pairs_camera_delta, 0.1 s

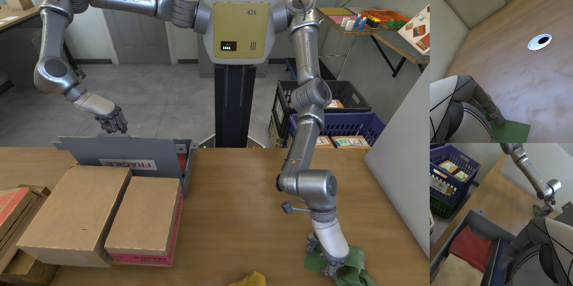R -335 -42 745, 1 72 69, 98 12 -14, 19, tips 14 26 135, 17 76 135, 6 47 81, -11 43 71. L 284 326 614, 1 72 69, -38 -64 67, 21, tips 14 -25 134, 17 -77 136, 7 -47 80, -11 -44 71. Base. Camera 682, -1 -72 -69

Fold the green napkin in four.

R: position x=+0 y=+0 z=+0 grip=-1 thumb thumb_x=+0 thumb_y=+0 thumb_z=+0 index index_x=-1 index_y=+0 index_z=+0 middle middle_x=+0 middle_y=+0 middle_z=+0 ring ring_x=+0 ring_y=+0 ring_z=+0 | L: position x=+0 y=+4 z=+4 rotation rx=-0.1 ry=+0.0 rz=+0.0 grip=+1 thumb thumb_x=+0 thumb_y=+0 thumb_z=+0 index index_x=+0 index_y=+0 index_z=+0 middle middle_x=+0 middle_y=+0 middle_z=+0 ring ring_x=+0 ring_y=+0 ring_z=+0 | base forward=+0 left=+0 turn_left=+0.0
